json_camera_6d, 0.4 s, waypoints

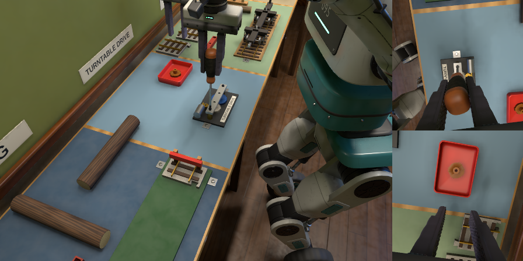R -65 -344 1038, 2 68 73, -93 -26 26, 40. L 40 -165 781, 1 68 73, -95 -23 23, 29. Base. Camera 1455, -2 -68 -73
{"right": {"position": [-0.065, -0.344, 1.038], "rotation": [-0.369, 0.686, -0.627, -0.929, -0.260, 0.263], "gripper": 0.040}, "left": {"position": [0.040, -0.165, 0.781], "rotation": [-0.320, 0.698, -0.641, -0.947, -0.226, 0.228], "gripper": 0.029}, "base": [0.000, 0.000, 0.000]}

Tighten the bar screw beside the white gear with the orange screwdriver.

{"right": {"position": [-0.065, -0.344, 1.038], "rotation": [-0.369, 0.686, -0.627, -0.929, -0.259, 0.264], "gripper": 0.040}, "left": {"position": [0.039, -0.162, 0.785], "rotation": [-0.941, 0.256, -0.221, -0.338, -0.688, 0.642], "gripper": 0.000}, "base": [0.000, 0.000, 0.001]}
